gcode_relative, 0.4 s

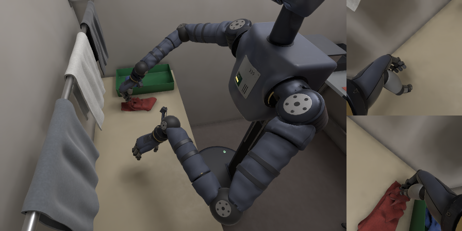R 619 -307 871, 1 0 -100, 100 6 1, 0, tips 14 44 125, 22 52 126, 2 50 126, -13 47 122, -28 49 109. L 519 80 914, 0 0 -100, -100 3 0, 52, tips 15 -13 124, 21 -80 125, 4 -80 125, -13 -81 122, -27 -83 109. Base. Camera 462 497 1636, -9 -64 -76, -99 14 0

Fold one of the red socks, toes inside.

T1 G91 G1 X-32.0 Y-2.6 Z16.9
